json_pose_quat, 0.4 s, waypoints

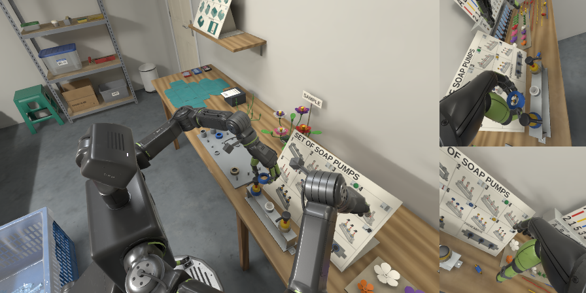R 530 -311 269, 0 0 -100, 100 0 0, 96, tips 15 -12 123, 21 106 124, 4 106 125, -13 107 122, -28 104 102. L 485 -44 196, 0 0 -100, -51 86 0, 34, tips 15 -24 124, 23 -73 125, 6 -73 125, -10 -43 56, -22 -42 51. Base. Camera 134 -522 849, 29 71 -65, 89 -45 -9
{"right": {"position": [0.530, -0.311, 0.269], "rotation": [0.002, -0.707, -0.707, 0.000], "gripper": 0.096, "thumb": [0.015, -0.012, 0.123], "index": [0.021, 0.106, 0.124], "middle": [0.004, 0.106, 0.125], "ring": [-0.013, 0.107, 0.122], "little": [-0.028, 0.104, 0.102]}, "left": {"position": [0.485, -0.044, 0.196], "rotation": [0.002, 0.267, -0.964, -0.001], "gripper": 0.034, "thumb": [0.015, -0.024, 0.124], "index": [0.023, -0.073, 0.125], "middle": [0.006, -0.073, 0.125], "ring": [-0.010, -0.043, 0.056], "little": [-0.022, -0.042, 0.051]}, "base": [0.000, 0.000, 0.000]}

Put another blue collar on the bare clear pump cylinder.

{"right": {"position": [0.530, -0.310, 0.269]}, "left": {"position": [0.480, -0.097, 0.156], "rotation": [0.004, 0.287, -0.958, 0.001], "gripper": 0.020, "thumb": [0.017, -0.045, 0.118], "index": [0.023, -0.061, 0.123], "middle": [0.006, -0.063, 0.122], "little": [-0.021, -0.041, 0.051]}}
